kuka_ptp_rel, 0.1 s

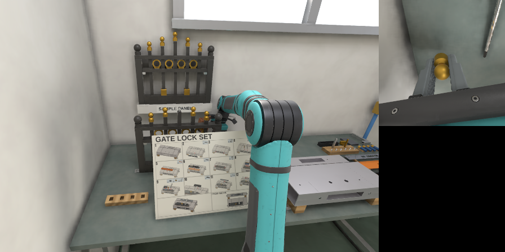R joints 27 13 96 13 68 -116, 729 -289 46, 14 16 -98, -99 11 -12, 21. Base. Camera -70 323 615, 78 -44 -44, -47 -88 3

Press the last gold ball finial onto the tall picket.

GRIP(0.2)
